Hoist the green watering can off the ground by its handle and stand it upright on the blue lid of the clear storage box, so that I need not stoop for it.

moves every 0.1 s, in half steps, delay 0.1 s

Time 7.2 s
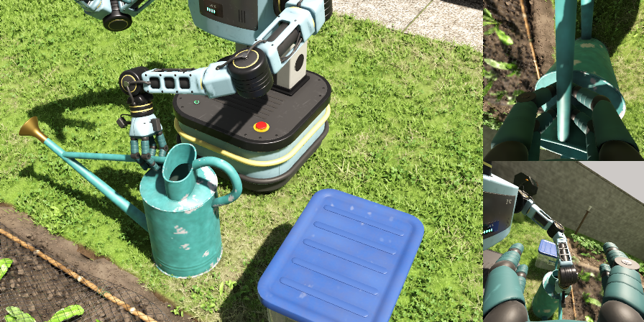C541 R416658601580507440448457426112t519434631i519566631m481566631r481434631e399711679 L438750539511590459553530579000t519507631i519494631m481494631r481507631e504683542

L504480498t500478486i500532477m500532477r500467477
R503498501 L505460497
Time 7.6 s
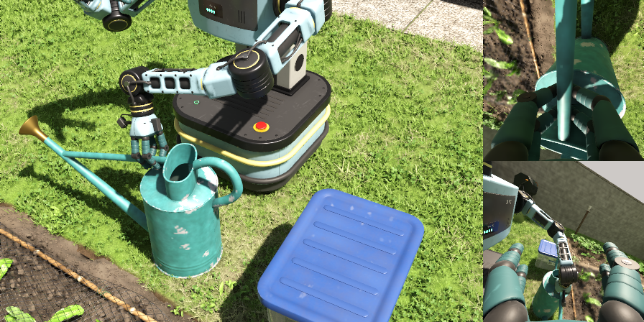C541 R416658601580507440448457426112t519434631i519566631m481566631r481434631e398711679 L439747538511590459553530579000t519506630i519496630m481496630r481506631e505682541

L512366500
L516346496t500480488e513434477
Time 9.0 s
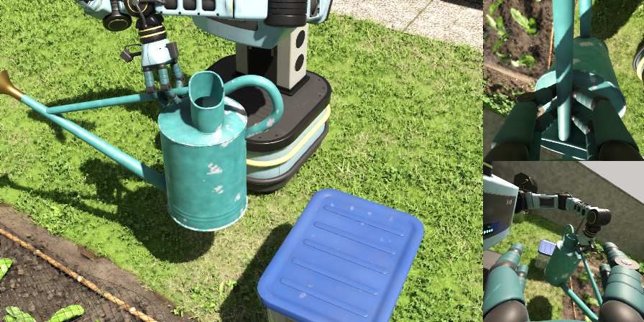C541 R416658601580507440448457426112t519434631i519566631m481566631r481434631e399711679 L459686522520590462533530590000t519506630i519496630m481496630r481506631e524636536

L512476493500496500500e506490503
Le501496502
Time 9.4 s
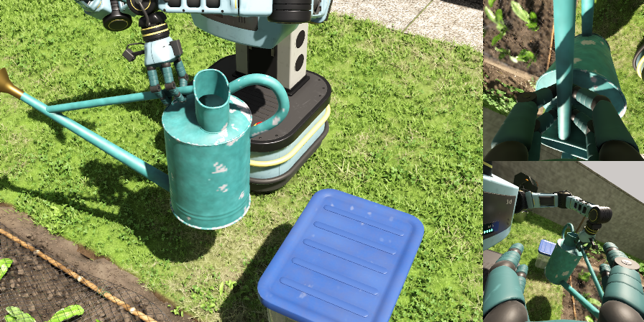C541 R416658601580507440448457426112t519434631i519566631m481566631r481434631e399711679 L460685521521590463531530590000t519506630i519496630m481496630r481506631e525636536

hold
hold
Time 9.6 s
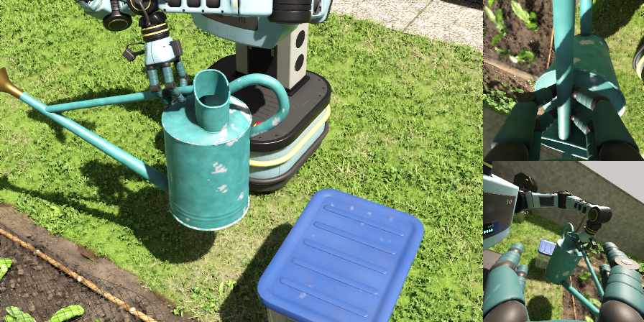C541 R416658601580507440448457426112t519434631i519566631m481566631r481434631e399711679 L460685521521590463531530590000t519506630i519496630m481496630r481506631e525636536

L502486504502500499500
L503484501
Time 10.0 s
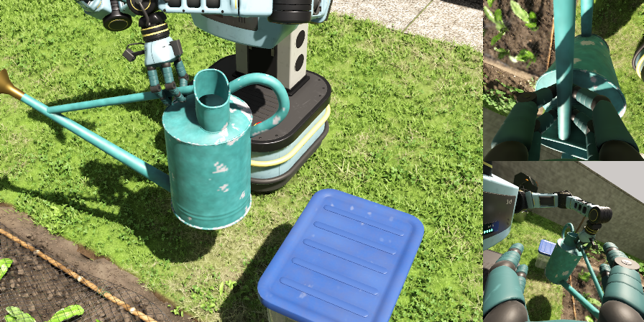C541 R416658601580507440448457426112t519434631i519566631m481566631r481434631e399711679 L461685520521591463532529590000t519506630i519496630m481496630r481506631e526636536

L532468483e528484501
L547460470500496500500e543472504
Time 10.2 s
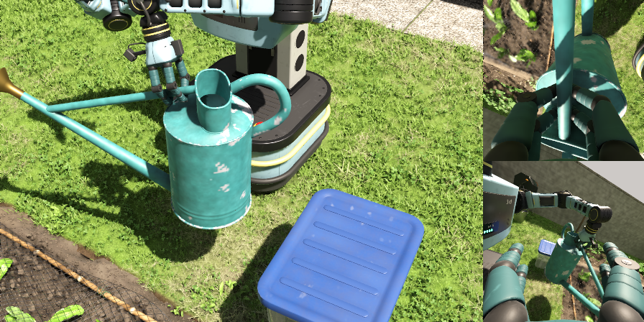C541 R416658601580507440448457426112t519434631i519566631m481566631r481434631e399711679 L462684519521591463531529590000t519506630i519496630m481496630r481506631e527635535

L564452458500492500500e555470504
L581448449499488498500e566476500
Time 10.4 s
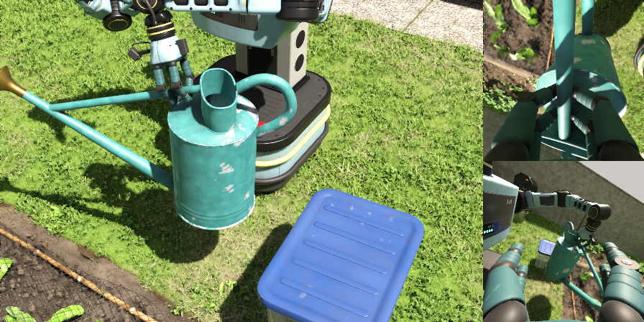C541 R416658601580507440448457426112t519434631i519566631m481566631r481434631e399711679 L467682516521591463530530591000t519506630i519496630m481496630r481506631e532633535

L597446440499482498500e576486497
L609450433499476498500e581484501
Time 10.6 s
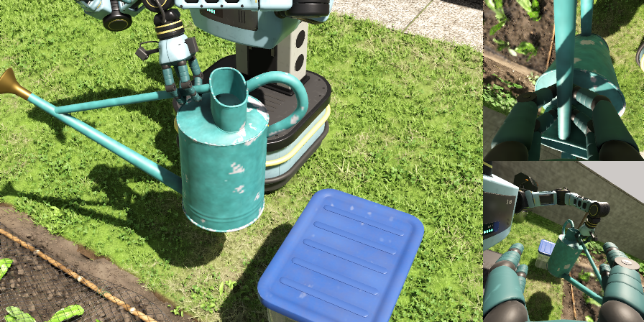C541 R416658601580507440448457426112t519434631i519566631m481566631r481434631e399711679 L474679511523591464526530592000t519506630i519496630m481496630r481506631e538632535

L616458429501472497500e581486506
L618468428502470499500e579492507
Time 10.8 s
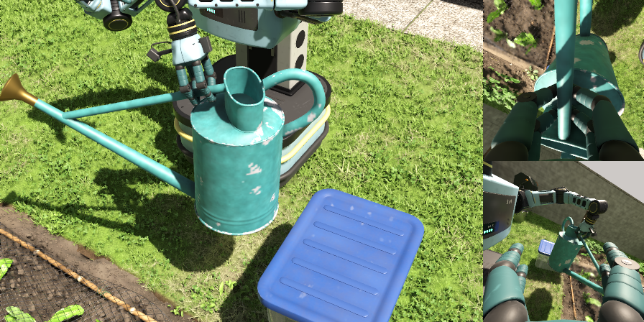C541 R416658601580507440448457426112t519434631i519566631m481566631r481434631e399711679 L483676506525591466520530593000t519506630i519496630m481496630r481506631e544631535

L620476427500470500500e576502506
L622482426499470498500e573512503
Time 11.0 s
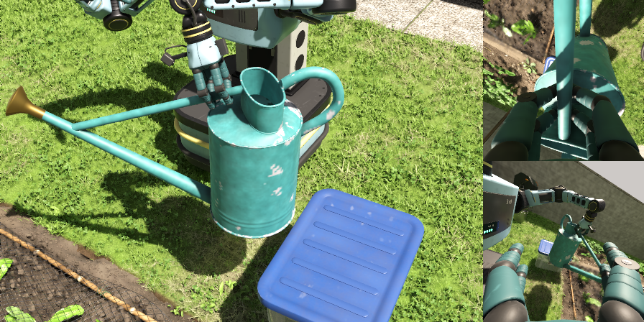C541 R416658601580507440448457426112t519434631i519566631m481566631r481434631e399711679 L492675500528591469512529595000t519506630i519496630m481496630r481506631e551631535

L624486427499468498500e571518504
L623488430499468498500e564522504
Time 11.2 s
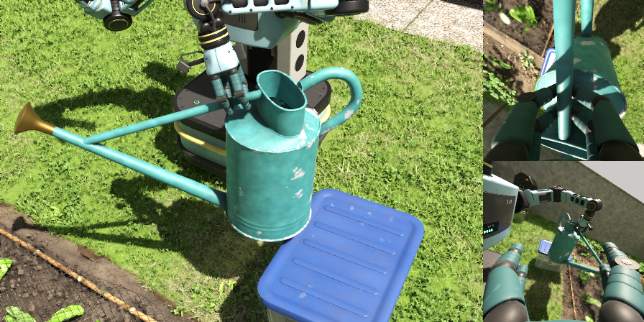C541 R416658601580507440448457426112t519434631i519566631m481566631r481434631e399711679 L502675494530591471505529596000t519506630i519496630m481496630r481506631e557633536

L624488432499468498500e560522506
L624488432499470498500e554522507
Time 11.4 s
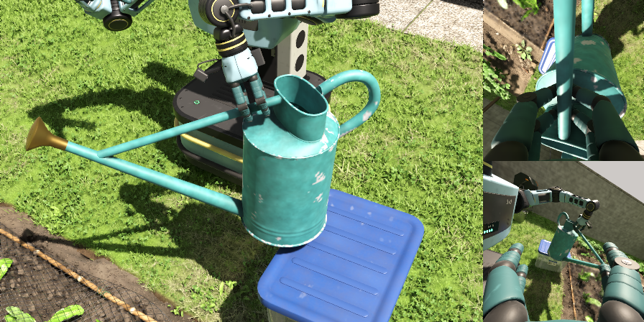C541 R416658601580507440448457426112t519434631i519566631m481566631r481434631e399711679 L511675488532591473496529596000t519506630i519496630m481496630r481506631e562635536

L625490433499474498500e550522507
L624494434499480498500e550526509
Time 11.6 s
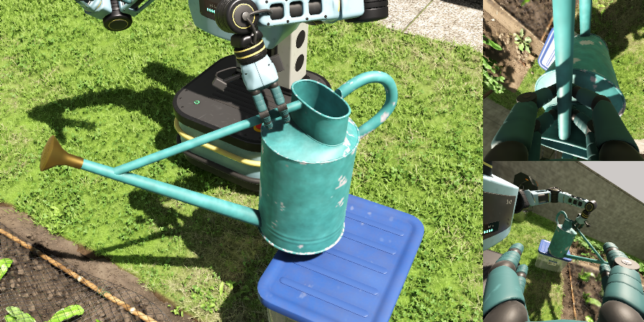C541 R416658601580507440448457426112t519434631i519566631m481566631r481434631e399711679 L521676483534591476489529595000t519506630i519496630m481496630r481506631e566637536

L621498438499486498500e547530506
L609508445e540528506
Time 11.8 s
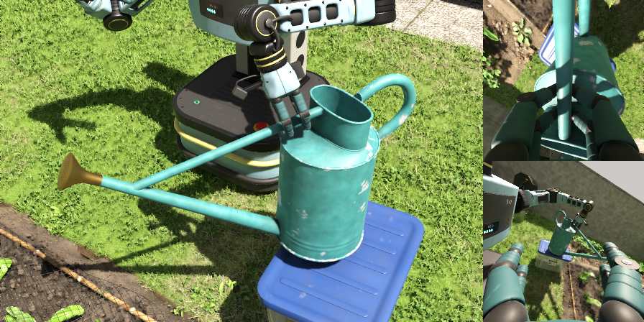C541 R416658601580507440448457426112t519434631i519566631m481566631r481434631e399711679 L531677477535591478485529594000t519506630i519496630m481496630r481506631e571639537

L588522456e534530504
L561528469499498498500e525526504
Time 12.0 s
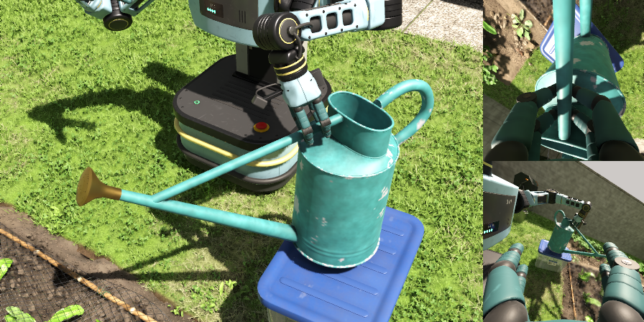C541 R416658601580507440448457426112t519434631i519566631m481566631r481434631e399711679 L539679473536591479483529594000t519506630i519496630m481496630r481506631e574642537

L534530483e514518501
L511526492e504510500
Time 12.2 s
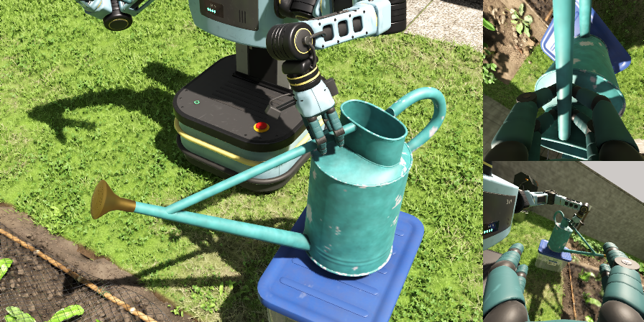C541 R416658601580507440448457426112t519434631i519566631m481566631r481434631e399711679 L543683471536591479483529594000t519506630i519496630m481496630r481506631e576644537

L497520495e496504497
L490512494e490502494
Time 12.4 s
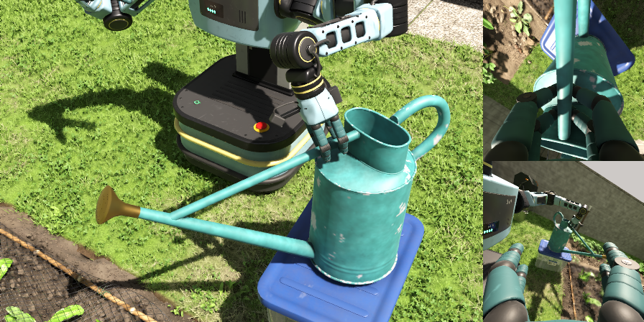C541 R416658601579507440448457426112t519434631i519566631m481566631r481434631e399711679 L544686470537591479483529594000t519506630i519496630m481496630r481506631e576645537

L487506493e484500493
L488500495e484498493
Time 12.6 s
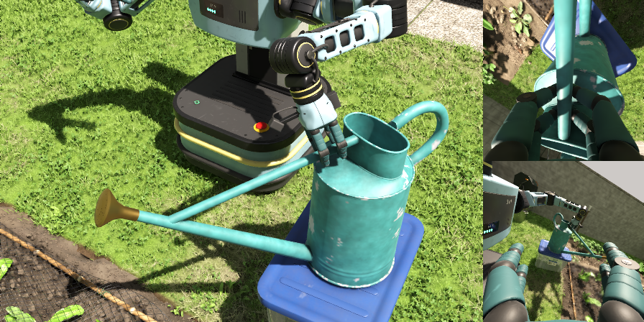C541 R416658601579507440448457426112t519434631i519566631m481566631r481434631e399711679 L543687469537590478483529594000t519506630i519496630m481496630r481506631e575645537

Le488498495
Li500529479
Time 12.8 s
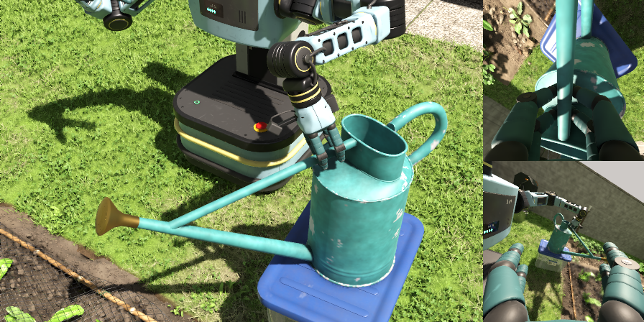C541 R416658601580507440448457426112t519434631i519566631m481566631r481434631e399711679 L542688469537590478483529594000t519506630i519496630m481496630r481506631e574645536

L496490502
Lm500529479
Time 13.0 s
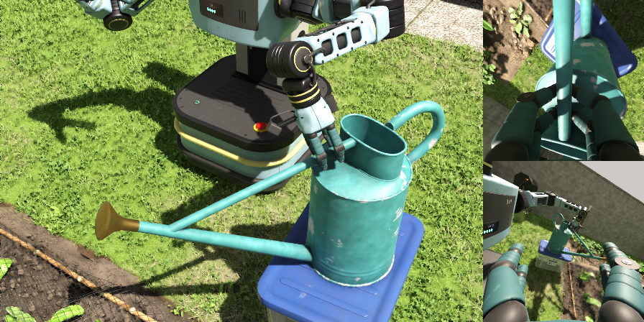C541 R416658601580507440448457426112t519434631i519566631m481566631r481434631e399711679 L542688469537590478483529594000t519506630i519496630m481497630r481506631e574645536

hold
hold
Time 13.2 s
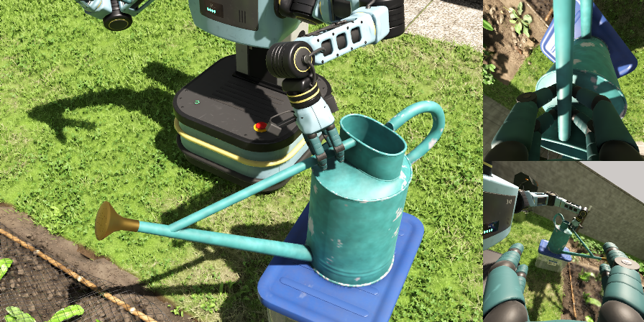C541 R416658601580507440448457426112t519434631i519566631m481566631r481434631e399711679 L542688469537590478483529594000t519506630i519496630m481496630r481506631e574645536

L500504500t500489495i500516491m500516491r500482491
L500506500t500499500i500499500m500500499r500501500
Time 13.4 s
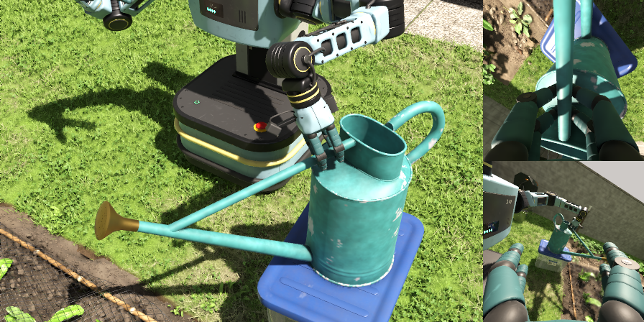C541 R416658601580507440448457426112t519434631i519566631m481566631r481434631e399711679 L542688469537590478483530594000t519506630i519496630m481496630r481506631e574645536

Lt500502500i500498500m500498500r500502500
L501506502t500504500i500496500m500496500r500504500
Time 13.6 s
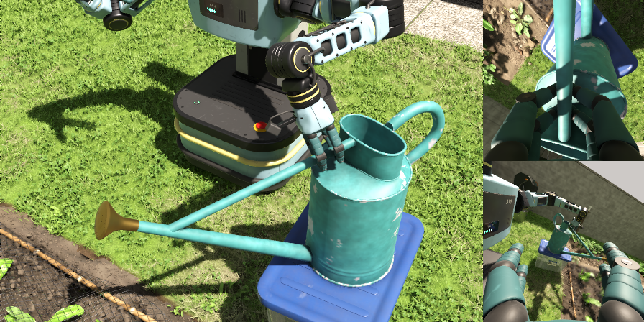C541 R416658601580507440448457426112t519434631i519566631m481566631r481434631e399711679 L542689469537590478483530594000t519507631i519494631m481495630r481508632e574645536

L501504502t500510500i500490500m500489500r500510499
L501500502t500522500i500478500m500477500r500521499
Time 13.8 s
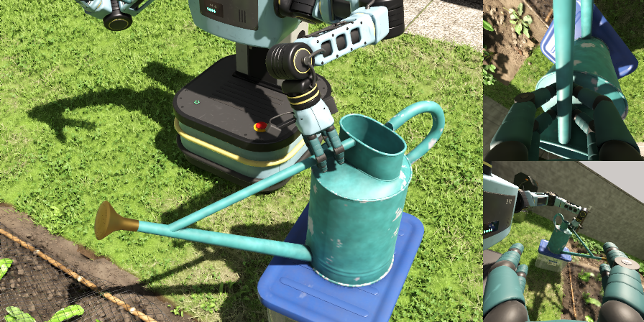C541 R416658601580507440448457426112t519434631i519566631m481566631r481434631e399711679 L542689469537590478483530594003t519510630i519491631m481492630r481511631e574645536

L496488505t500527501i500469501m500468501r500530500
L490474508t500524500i500474500
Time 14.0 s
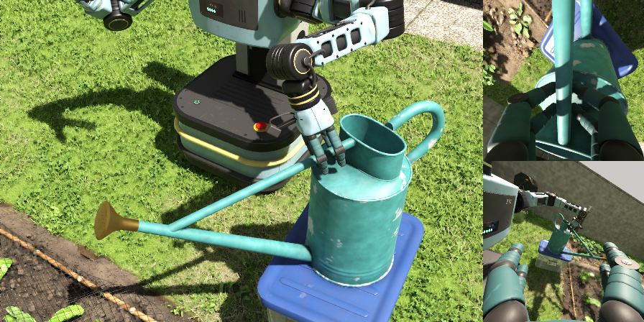C541 R416658601580507440448457426112t519434631i519566631m481566631r481434631e399711679 L542689469537591478483529594033t519526631i519477631m481476631r481525631e574645536

L482454512
L475434516e480470502
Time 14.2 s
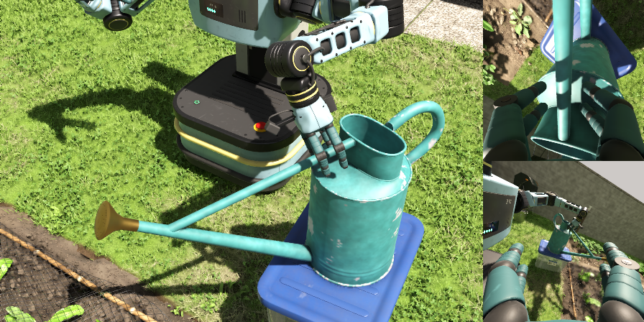C541 R416658601580507440448457426112t519434631i519566631m481566631r481434631e399711679 L541686469536591478483529594059t519538631i519463631m481463631r481538632e573645536

L463416525e471460502
L451402536i500498500
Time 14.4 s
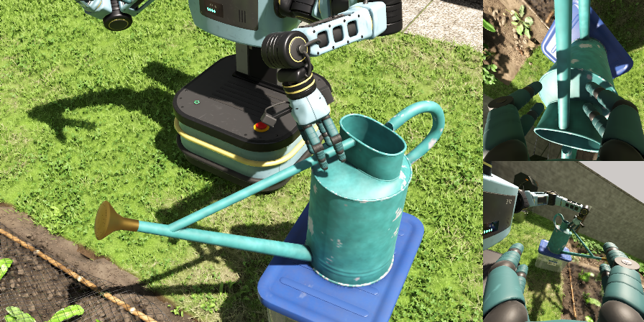C541 R416658601580507440448457426112t519434631i519566631m481566631r481434631e399711679 L538681471536591478483529594064t519540631i519461631m481461631r481540631e572642536

L437400548m500499500
L427406558
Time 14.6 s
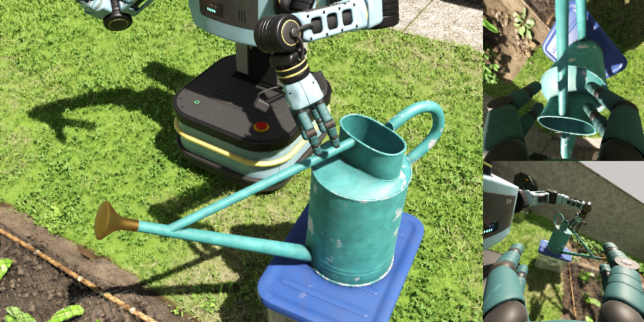C541 R416658601580507440448457426112t519434631i519566631m481566631r481434631e399711679 L534673474536591478483530594064t519540631i519460631m481460631r481540631e569638536

L425422562
L430438559
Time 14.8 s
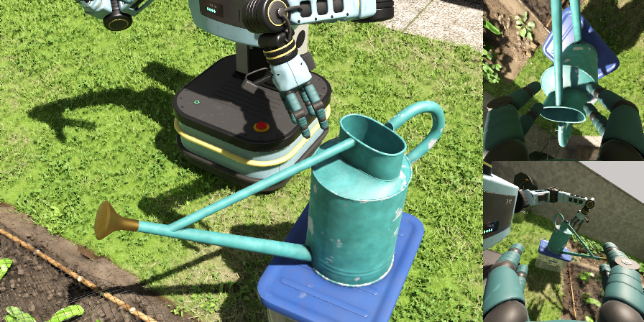C541 R416658601580507440448457426112t519434631i519566631m481566631r481434631e399711679 L528666478536590478483530594065t519540631i519460631m481460631r481540631e566635537

L445456549e467468507
L463472536e475470509
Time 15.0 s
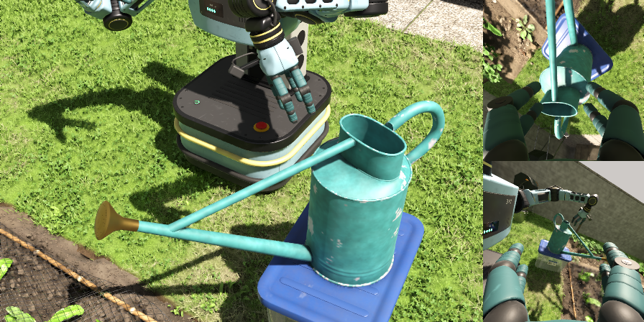C541 R416658601580507440448457426112t519434631i519566631m481566631r481434631e399711679 L523662483536590478483530594065t519540631i519460631m481460631r481540631e563633537

L480484522
L491492512
